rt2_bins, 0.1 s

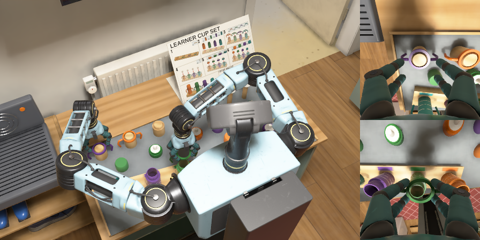R 325 31 167, 1 -1 -100, -15 -99 0, 39, tips 19 -27 131, 19 28 131, -19 30 131, -19 -28 131. L 555 308 115, -1 0 -100, -2 -100 0, 61, tips 19 39 131, 19 -38 131, -19 -38 131, -19 38 131. Base. Camera -357 349 1403, 54 -24 -81, -45 -89 -3

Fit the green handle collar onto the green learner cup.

0 125 130 125 129 128 127 199 128 128 128 128 128 128 128 128 128 128 128 128 128 128 128 128 128 129 117 128 128 128 128 128 128 128 128 128 128 128 128 128 128 128
